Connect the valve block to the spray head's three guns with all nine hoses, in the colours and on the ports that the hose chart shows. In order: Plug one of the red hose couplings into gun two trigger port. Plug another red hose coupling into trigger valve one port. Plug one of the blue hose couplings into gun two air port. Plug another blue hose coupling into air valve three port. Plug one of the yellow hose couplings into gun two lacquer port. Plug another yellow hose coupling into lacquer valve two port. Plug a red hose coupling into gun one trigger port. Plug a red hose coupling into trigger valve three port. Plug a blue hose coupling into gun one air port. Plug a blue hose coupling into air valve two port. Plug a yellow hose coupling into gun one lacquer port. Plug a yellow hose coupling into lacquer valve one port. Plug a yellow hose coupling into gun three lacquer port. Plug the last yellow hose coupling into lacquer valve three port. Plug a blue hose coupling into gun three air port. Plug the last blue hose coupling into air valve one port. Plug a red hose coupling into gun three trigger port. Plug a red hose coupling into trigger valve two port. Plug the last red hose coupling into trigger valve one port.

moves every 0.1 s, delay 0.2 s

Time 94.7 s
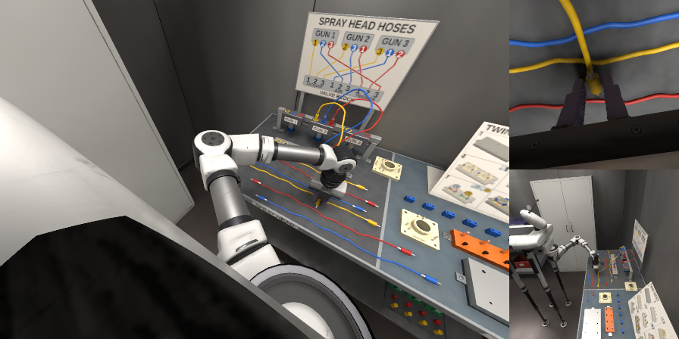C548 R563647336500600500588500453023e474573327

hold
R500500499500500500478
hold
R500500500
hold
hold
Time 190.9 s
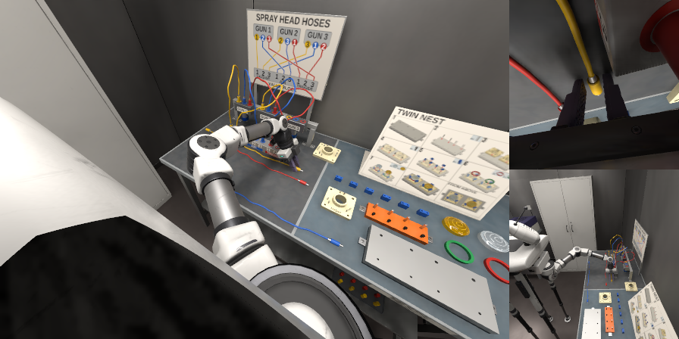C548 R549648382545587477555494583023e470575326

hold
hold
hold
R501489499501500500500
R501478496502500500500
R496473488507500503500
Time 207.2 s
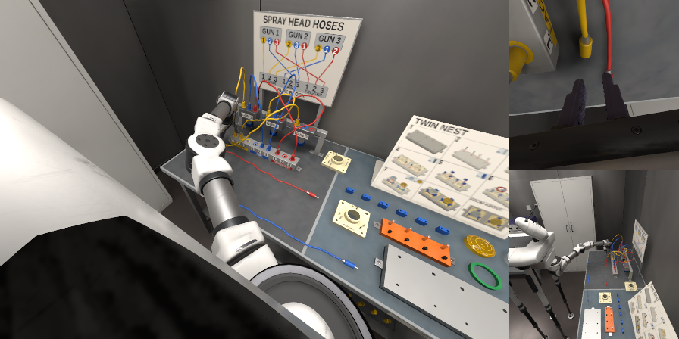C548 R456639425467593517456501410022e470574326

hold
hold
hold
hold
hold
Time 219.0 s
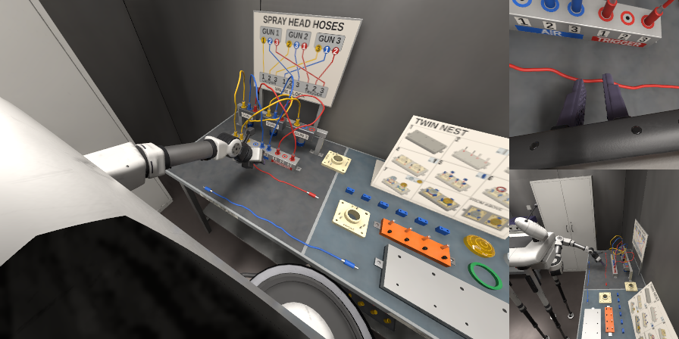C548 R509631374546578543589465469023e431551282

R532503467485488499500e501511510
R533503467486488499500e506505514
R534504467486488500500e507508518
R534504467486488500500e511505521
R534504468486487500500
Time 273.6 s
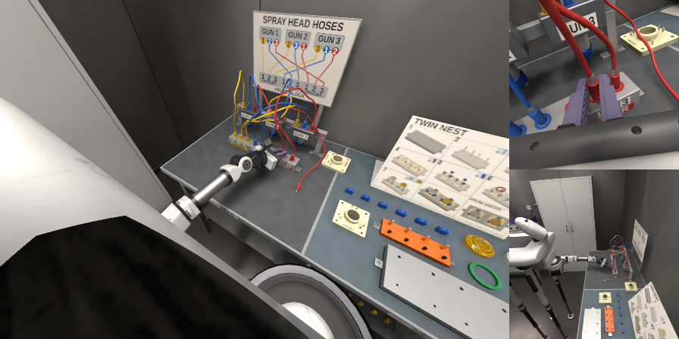C548 R534627390577526559561500421014e434612281

R503500502
hold
hold
hold
hold
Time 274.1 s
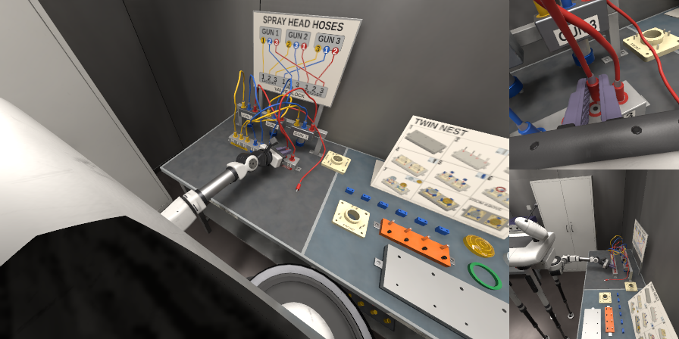C548 R538628392576526559561499421014e436611287

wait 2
R497504503500500501500
R495507505
R497509504499500501500
R499509502
R500508500
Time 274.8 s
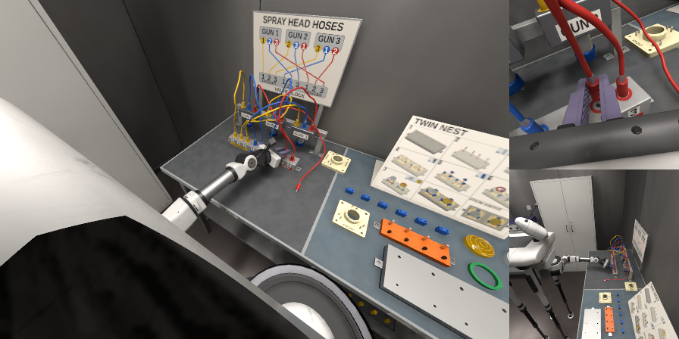C548 R537630394576527559561500421014e437613287

R500507500
R500507500
hold
hold
hold
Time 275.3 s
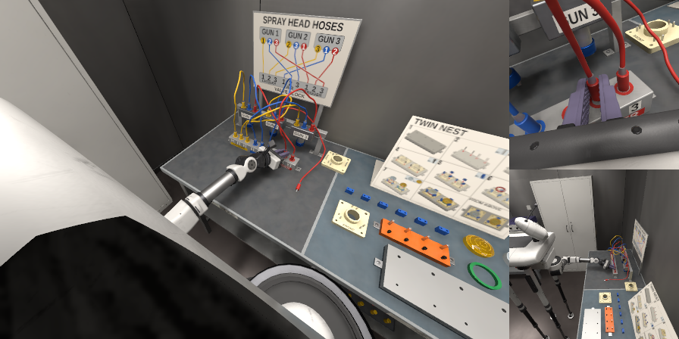C548 R537632394576527559562500421014e438615287

R500506500
R500509500
R500511500
R500513500
R500516500
R500517501
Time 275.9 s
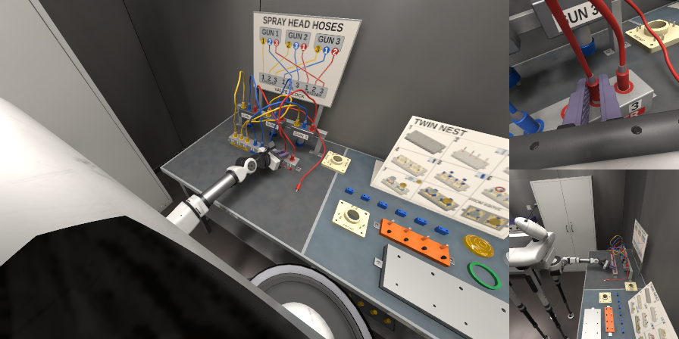C548 R537633394576525560562500421014e438617286

hold
hold
R500506500
R500498500
R500497500
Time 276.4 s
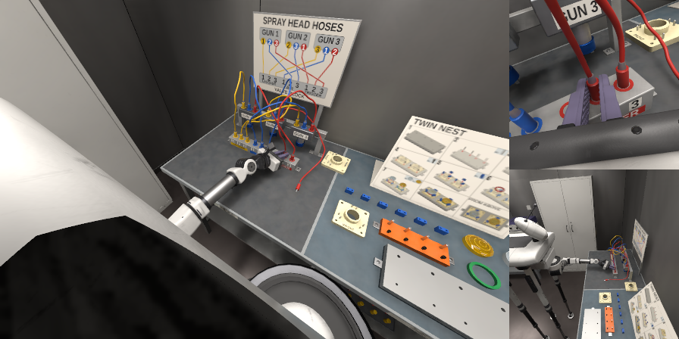C548 R537634394576525560562500421014e439618286

R500496500
hold
hold
R499499500
R499501500501500499510
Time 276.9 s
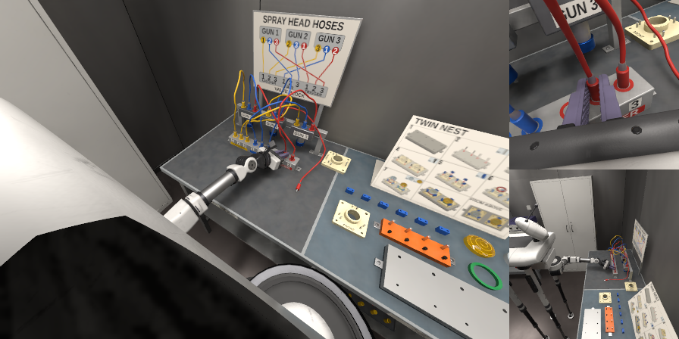C548 R537634394576529559561500421014e438614287

R499501500501500499509
hold
hold
R499501499
R491498492
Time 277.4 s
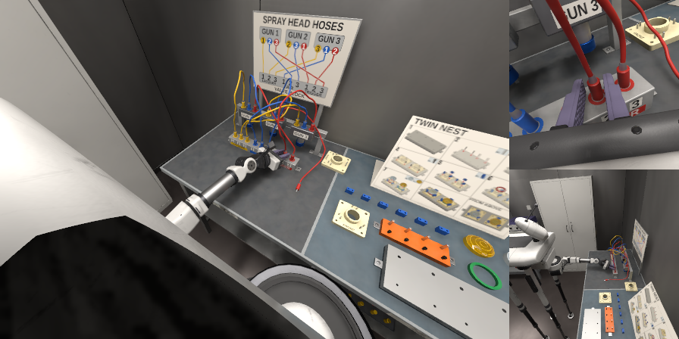C548 R536634394576527559561500421023e438616286

R482495484499500501500
R474492476497499502500
R473492470495498504500e478479471
R483496472491497507500
R496501477487496510500
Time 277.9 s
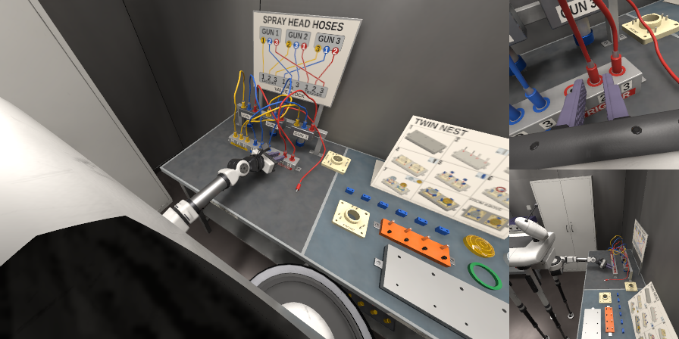C548 R528631386575530559562499422023e433614279

R505503481486496512500e492452513
R508503482486496512500
R508503483485495512500
R508503483485494512500
R509503483486495512500
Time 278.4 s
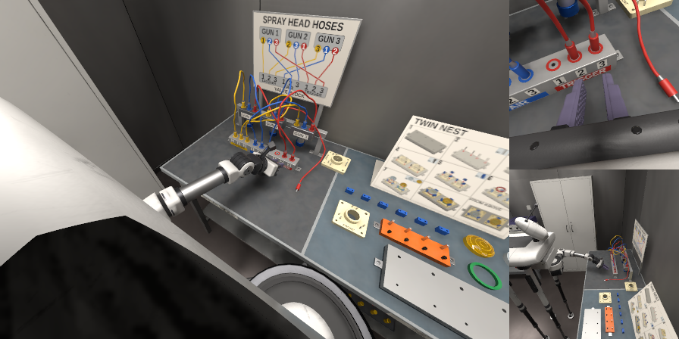C548 R527632374562557554569494427023e426592278

R508503483486495512500
R508503482485495511500
R508502482486495511500
R508502482486496512500
R508502482485496512500
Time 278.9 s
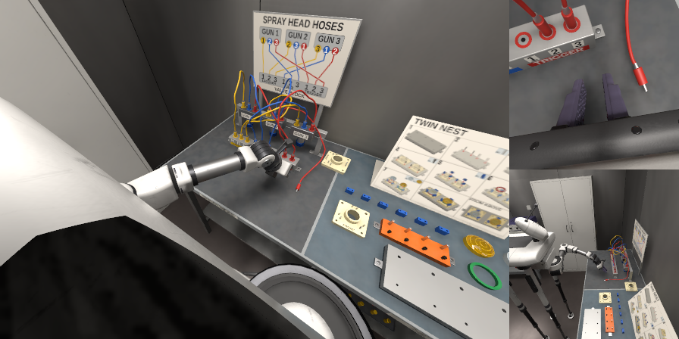C548 R532634364540583539578492438023e433575293

R509502482485495512500
R508501481486495511500
R508501481486495511500
R508500481486495512500
R509501482486495512500
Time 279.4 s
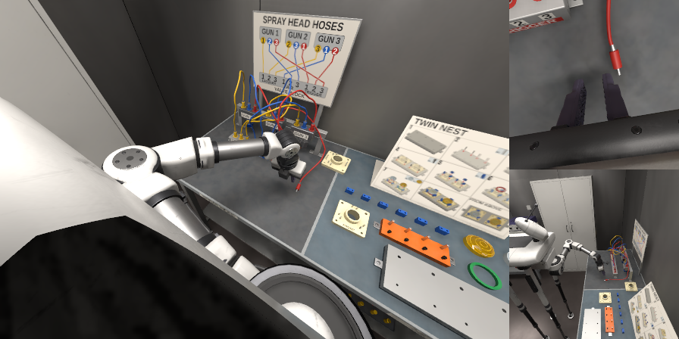C548 R536635355521596520584493446023e442565304

R509503484486495511500
R511509490486496511500
R513515497488497509500
R512517505493498506500
R508515510
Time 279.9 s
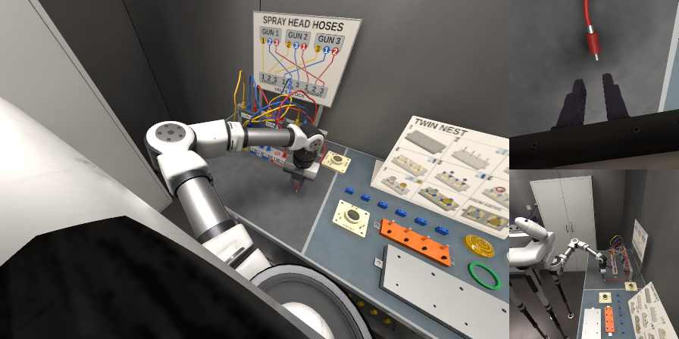C548 R541637348499600496589499454023e457560316

R504509508
hold
hold
hold
R502503504496501502500
R505506508492502503500
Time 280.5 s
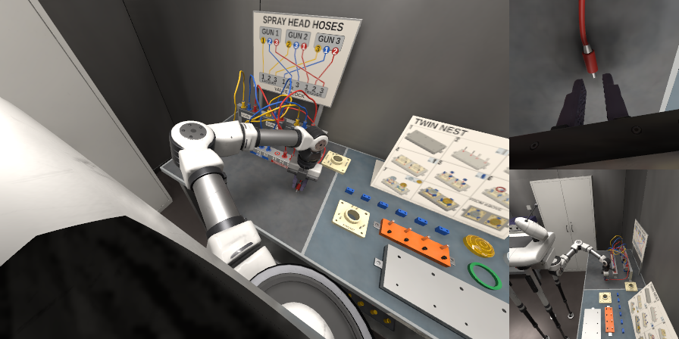C548 R544643350496600491590500456023e465563322

R506508510491502504500
R505509510493502504500
R504511507496502502500
R502513503498501501500
R501508502
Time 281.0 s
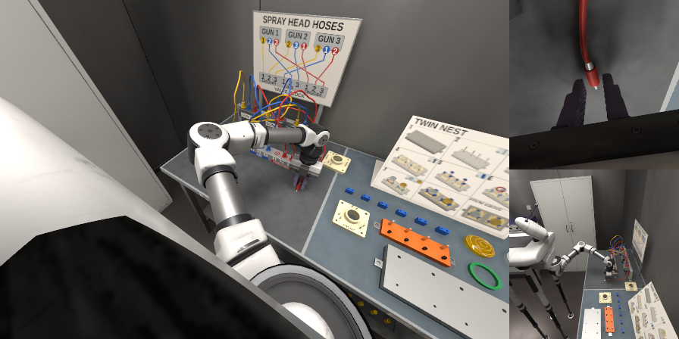C548 R546646354490598480588500453023e473567327

R500503501
hold
R500500499500500500478
hold
R500500500
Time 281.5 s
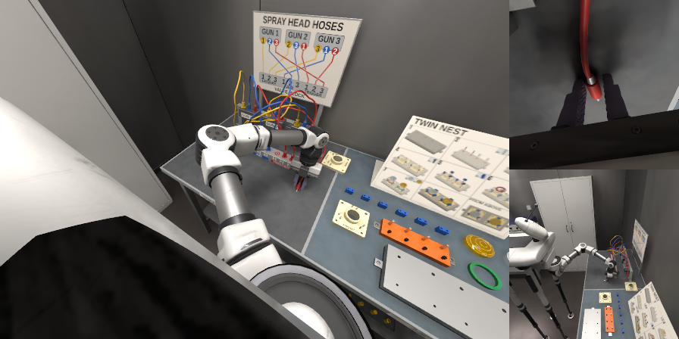C548 R547649355489597479588500452023e475569328

hold
hold
hold
hold
hold
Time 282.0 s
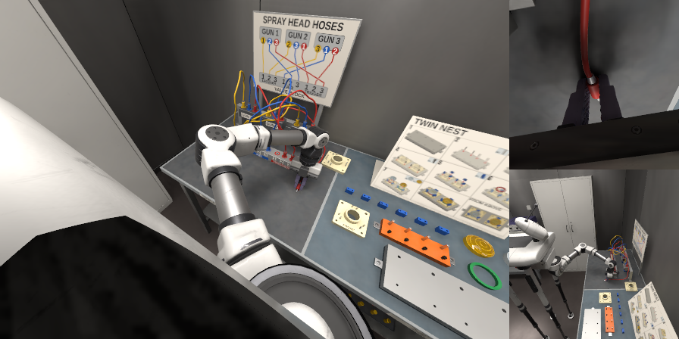C548 R547649355489597479588500452014e475569328

R499488500501500499500
R498477500503501497500
R497475504508501494500
R496481508512502491500
R495488511514502489500
R495493511514502489500
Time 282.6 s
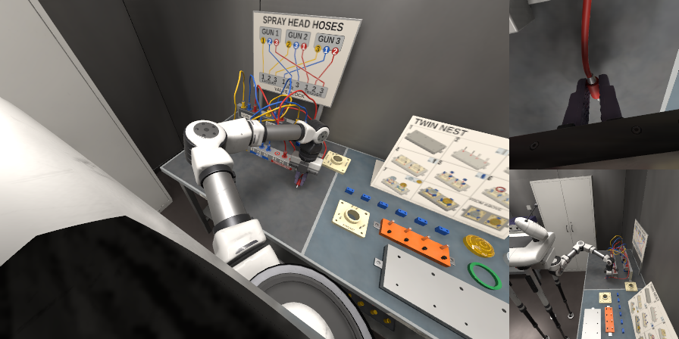C548 R546641356495599487587498451014e471565325

R495495512514503489500
R496496512515503488500
R495496513515502488500
R493494514514502488500
R491492515514503488500
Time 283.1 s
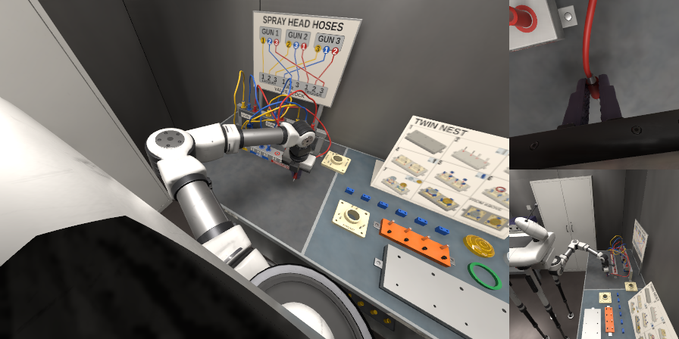C548 R543637363516598513584494446014e456564316

R489491516515503489500
R484488519515503489500
R480486520515503489500
R478487519515502489500
R479490516515502489500
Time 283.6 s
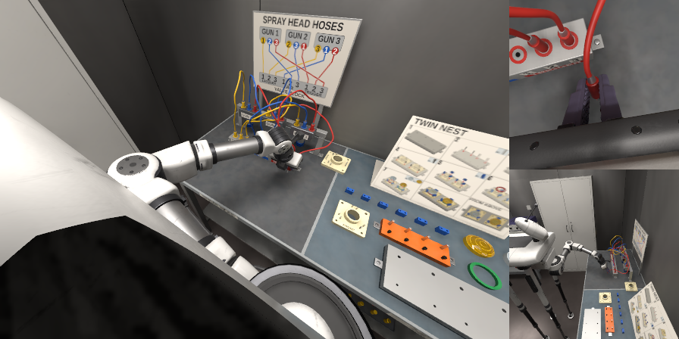C548 R537632372537585537579492440014e441570303

R480493515516502489500
R481494514516501490500
R481495513516501490500
R483495513516501490500
R487496518515501490500
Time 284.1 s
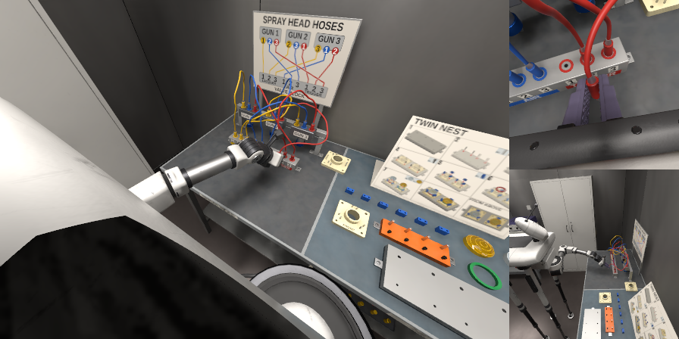C548 R526627380553563557576496435014e429582287

R493498523514501491500
R505501527510501493500
R516504529506501496500
R518505525
R515504518
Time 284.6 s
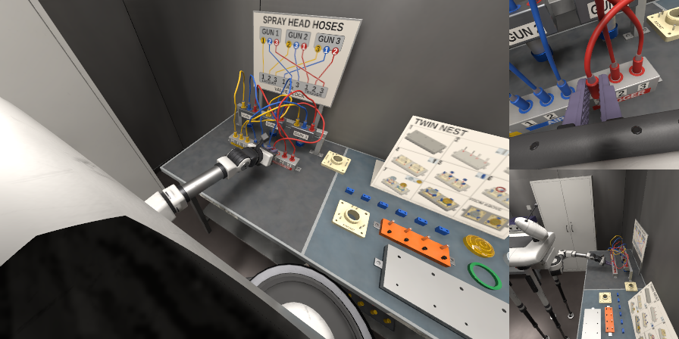C548 R524626392562539568574499433014e428596281

R508501509
R503500503500499500500
R500500500
hold
hold
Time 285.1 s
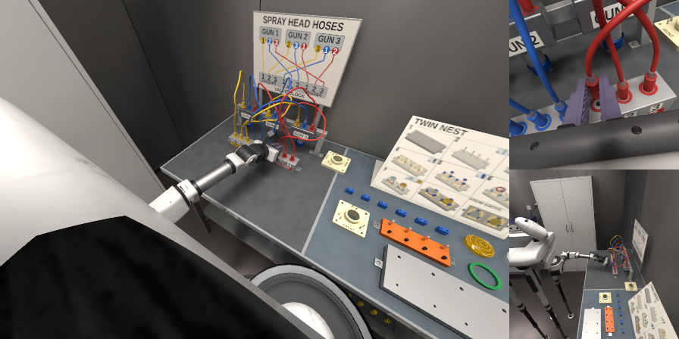C548 R529627398562538569574500433014e433601289

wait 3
R499506502
R499511504
R499512503
R500510501
R500508500
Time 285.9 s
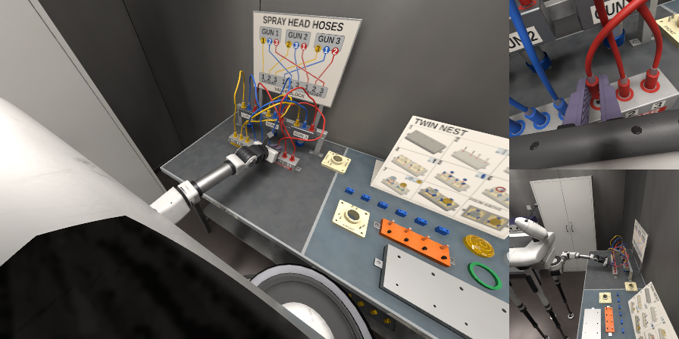C548 R528630399562538569574500433014e434602289

R500508500
hold
R500506501499500501500
hold
hold
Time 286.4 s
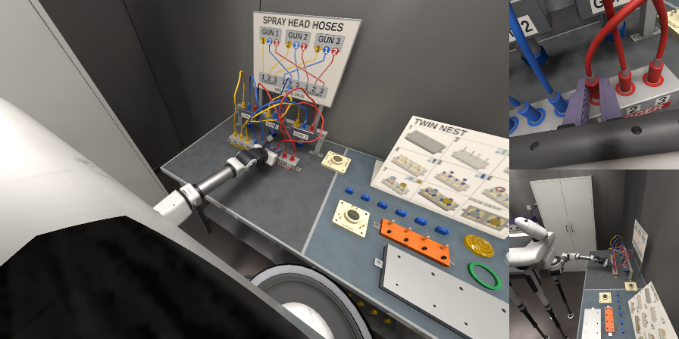C548 R528633399562537569574500433014e435604289

R500506501
R500509500
R500512500
R500514501
R500517501
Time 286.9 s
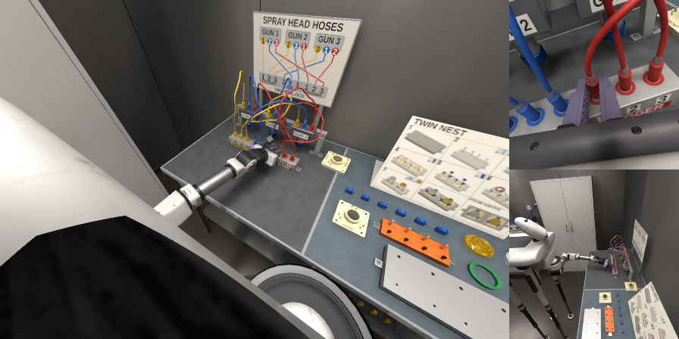C548 R528633399562536569574501433014e435605289

R500516501e501500502
hold
hold
R500506501
R500499501
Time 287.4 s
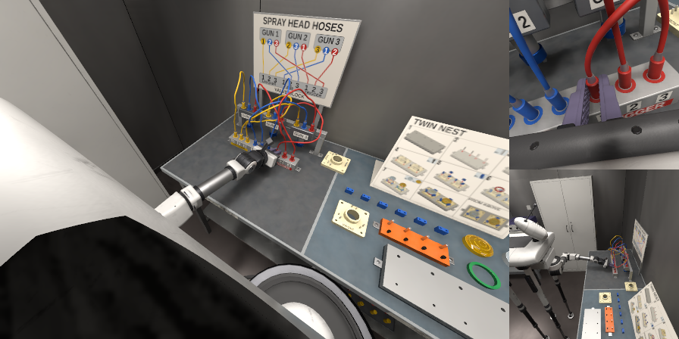C548 R529635400563535569574501433014e435606289

R500497500
hold
hold
R500496500
hold
